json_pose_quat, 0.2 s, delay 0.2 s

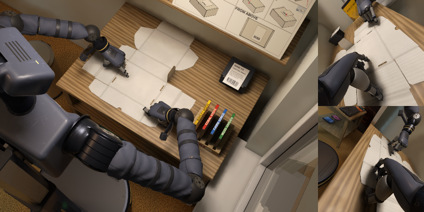R 392 -213 782, 2 10 -99, 10 99 10, 31, tips 15 15 107, 16 79 108, 6 43 74, -10 40 66, -21 39 59. L 500 62 792, 1 -1 -100, -8 100 -1, 72, tips 15 12 123, 15 -105 124, 6 -44 74, -10 -40 66, -21 -39 60. Base. Camera -125 -498 2228, 37 19 -91, 52 -85 3
{"right": {"position": [0.392, -0.213, 0.782], "rotation": [0.006, 0.050, 0.997, 0.052], "gripper": 0.031, "thumb": [0.015, 0.015, 0.107], "index": [0.016, 0.079, 0.108], "middle": [0.006, 0.043, 0.074], "ring": [-0.010, 0.040, 0.066], "little": [-0.021, 0.039, 0.059]}, "left": {"position": [0.500, 0.062, 0.792], "rotation": [0.005, -0.042, 0.999, -0.004], "gripper": 0.072, "thumb": [0.015, 0.012, 0.123], "index": [0.015, -0.105, 0.124], "middle": [0.006, -0.044, 0.074], "ring": [-0.010, -0.040, 0.066], "little": [-0.021, -0.039, 0.060]}, "base": [0.000, 0.000, 0.000]}

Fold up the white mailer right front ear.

{"right": {"position": [0.396, -0.201, 0.777], "rotation": [0.003, 0.050, 0.997, 0.052], "gripper": 0.030, "thumb": [0.016, 0.016, 0.107]}, "left": {"position": [0.499, 0.064, 0.776], "rotation": [0.001, -0.040, 0.999, 0.000], "gripper": 0.057, "thumb": [0.014, -0.007, 0.127], "index": [0.016, -0.091, 0.127], "ring": [-0.010, -0.040, 0.067]}}
